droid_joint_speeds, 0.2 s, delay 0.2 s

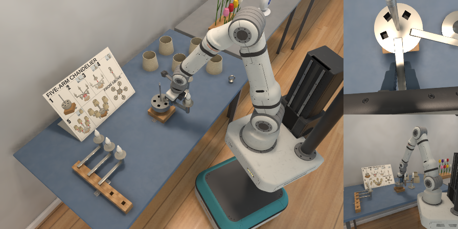R joints 52 18 131 -9 17 -161, 320 -352 147, 11 -22 -97, -89 -46 0, 14. Torso joints 464. Base. Camera 676 426 1157, -25 -56 -79, -90 43 -2

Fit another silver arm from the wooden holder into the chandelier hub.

[0.01, 0.08, -0.02, 0.08, 0.02, -0.08, 1.00, 0.000, 0.000, 0.000, 0.00]
